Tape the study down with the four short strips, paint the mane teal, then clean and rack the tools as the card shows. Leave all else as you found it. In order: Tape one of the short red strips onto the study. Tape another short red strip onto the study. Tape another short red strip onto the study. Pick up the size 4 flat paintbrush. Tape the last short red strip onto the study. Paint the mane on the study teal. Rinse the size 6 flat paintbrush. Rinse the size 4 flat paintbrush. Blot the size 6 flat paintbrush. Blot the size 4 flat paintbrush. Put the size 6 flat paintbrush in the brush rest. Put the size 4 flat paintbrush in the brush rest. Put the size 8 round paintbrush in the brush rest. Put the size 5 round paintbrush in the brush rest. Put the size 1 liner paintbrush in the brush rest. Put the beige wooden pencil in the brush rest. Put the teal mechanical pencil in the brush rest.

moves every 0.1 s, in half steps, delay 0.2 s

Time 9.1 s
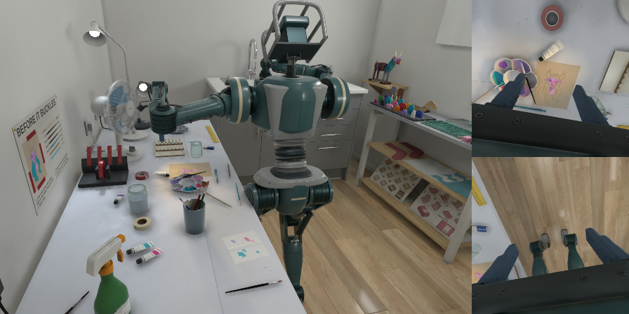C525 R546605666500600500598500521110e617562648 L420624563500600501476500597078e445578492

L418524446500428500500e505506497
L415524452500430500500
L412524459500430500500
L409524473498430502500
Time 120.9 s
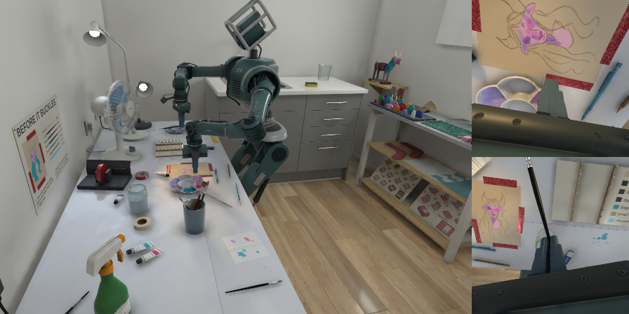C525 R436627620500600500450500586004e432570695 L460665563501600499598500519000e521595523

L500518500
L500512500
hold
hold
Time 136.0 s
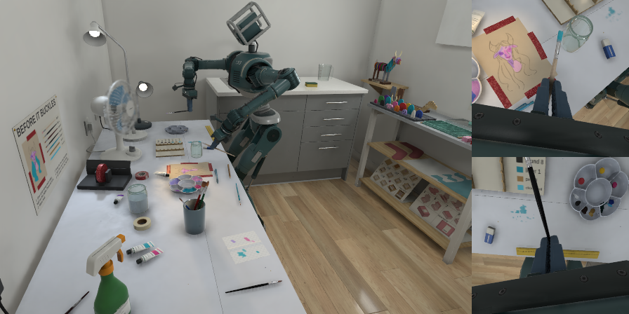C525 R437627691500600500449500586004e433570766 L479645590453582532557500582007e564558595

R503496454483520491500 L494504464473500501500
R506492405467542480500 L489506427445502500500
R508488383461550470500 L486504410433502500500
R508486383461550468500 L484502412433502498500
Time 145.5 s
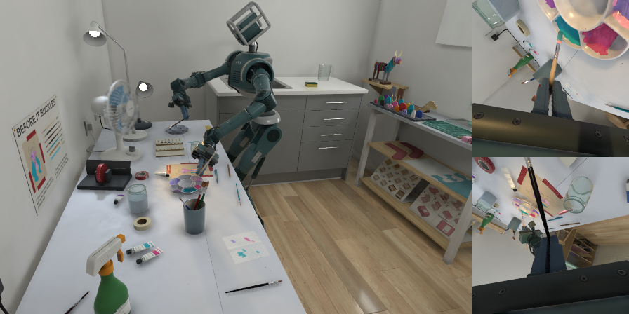C525 R441620632530564429550553569004e445591742 L468649526481540410582557509007e539585591

L500506500
hold
hold
hold
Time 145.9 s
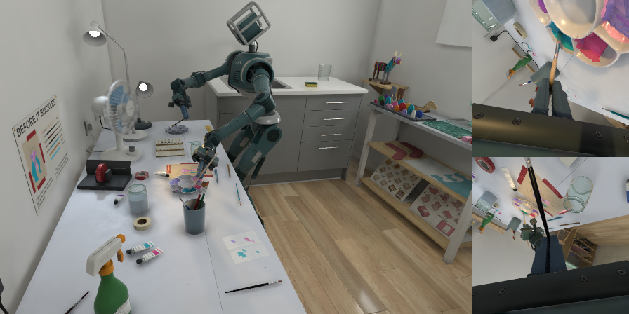C525 R441620632530564429550553569004e445591742 L468651526481540410581558509007e538586591

hold
hold
L502504500
hold
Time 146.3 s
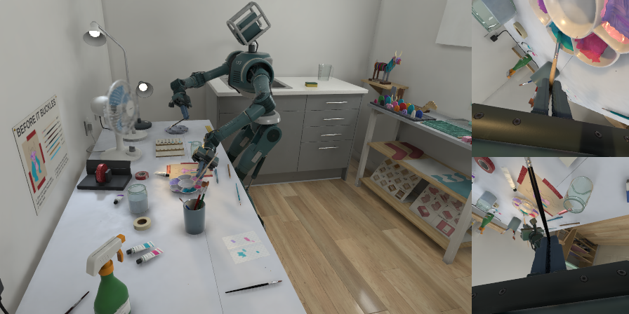C525 R441620632530564429550553569004e445591742 L468651526481540410581558509007e538586591

hold
hold
L500474500
L499448508
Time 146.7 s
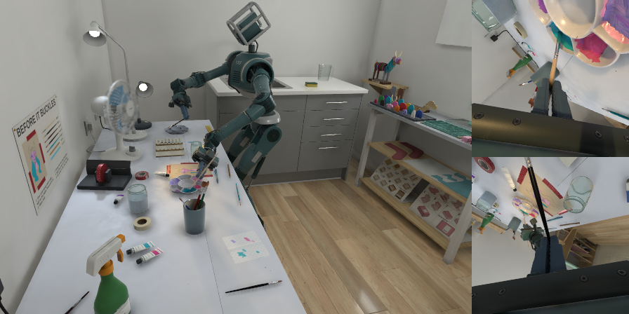C525 R441620632530564429550553569004e445591742 L468651526481540410581558508007e538586591

L494456544
L486486587
L480506606
L480508608
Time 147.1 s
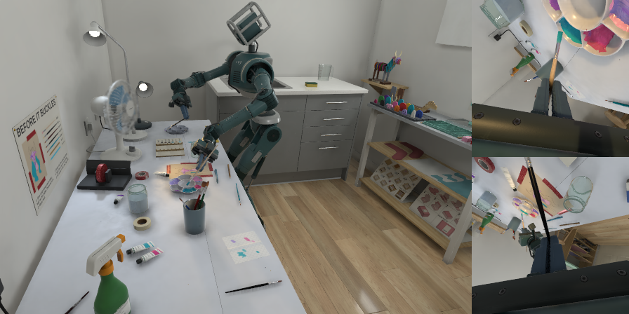C525 R441620632530564429550553569004e445591742 L467644536481540410582557509007e541582590

L481508610
L481506610
L481506610
L483510603498500498500
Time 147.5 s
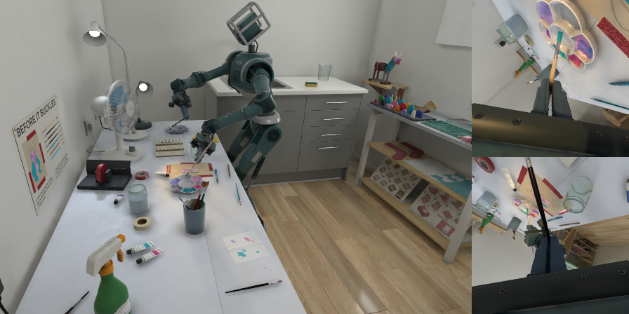C525 R441620632530564429550553569004e445591742 L463645559481540410581558509007e537587591

L498522565
L512532525500500500500
L518532503
L518524503
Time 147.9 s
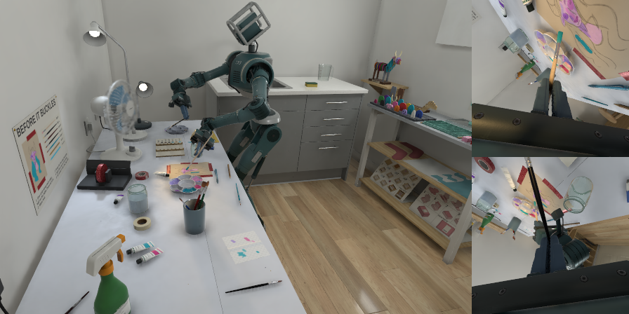C525 R441620632530564429550553569004e445591742 L462649573481540410582557509007e533594593

L527514507
L541508510
L549506509
L550506507501500496500
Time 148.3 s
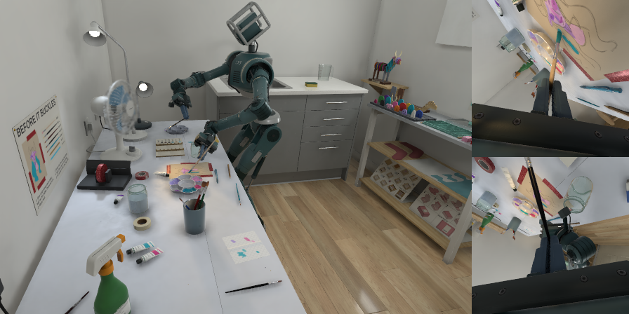C525 R441620632530564429550553569004e445591742 L467652574480539410581559508007e536593593

L550506507
L552506506
L551506508
L547502509
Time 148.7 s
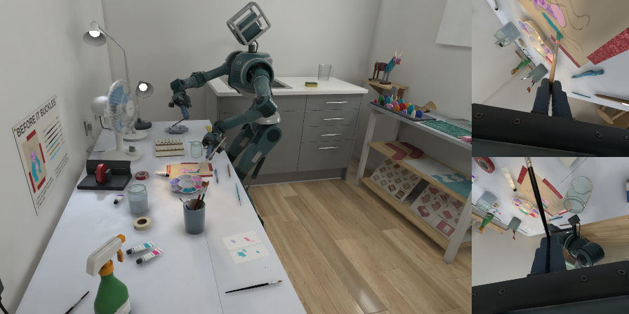C525 R441620632530564429550553569004e445591742 L477652576480539410580559507007e541589592

L533492506
L514480499
L493466470
L480460443
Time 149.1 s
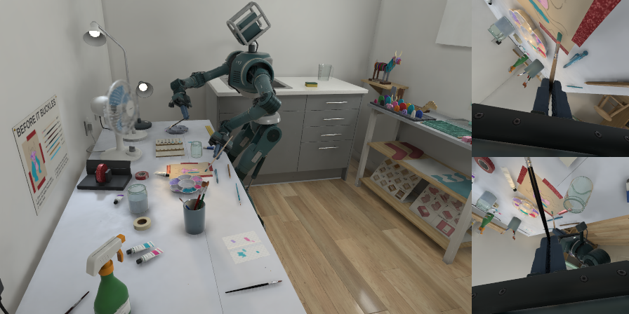C525 R441620632530564429550553569004e445591742 L484650577481540410581557508007e545584591

L472472420
L471486407
L470494399
L469496396
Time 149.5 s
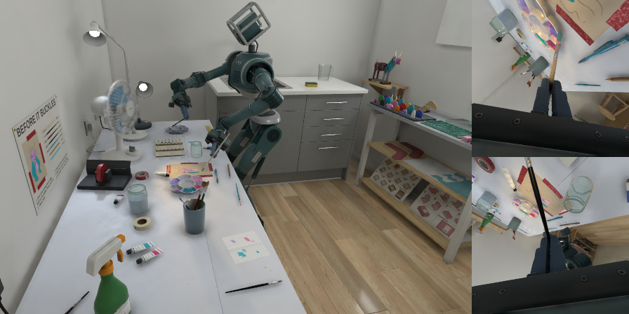C525 R441620632530564429550553569004e445591742 L479645562482540410582557509007e546578590

L468498398
L468498398
L468498398
L471502405e473518501
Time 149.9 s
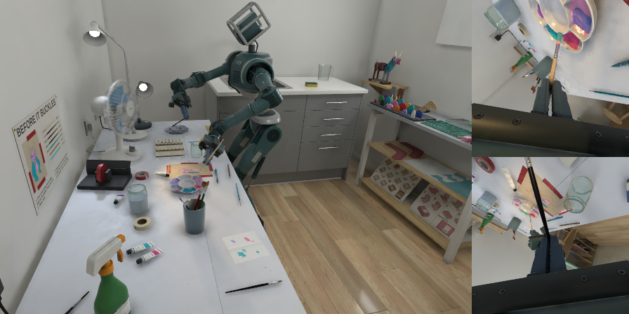C525 R441620632530564429550553569004e445591742 L472644540482540410582557508007e545579590

L483520440
L492538478
L498542500
L500530502
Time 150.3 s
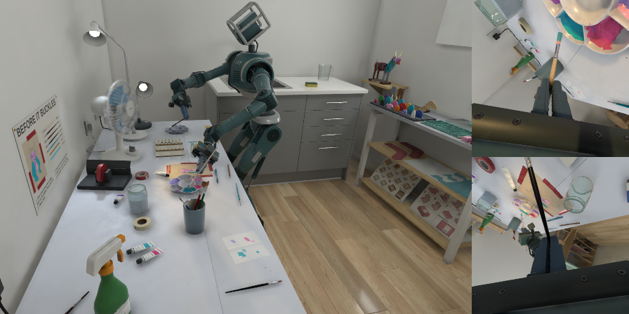C525 R441620632530564429550553569004e445591742 L468648526481540410582557508007e540584591

L502516502
hold
L500504500502500500500
hold
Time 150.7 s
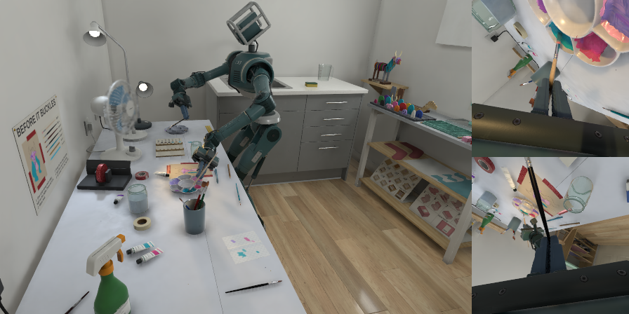C525 R441620632530564429550553569004e445591742 L468651526481539410582557508007e538586591

hold
hold
hold
hold
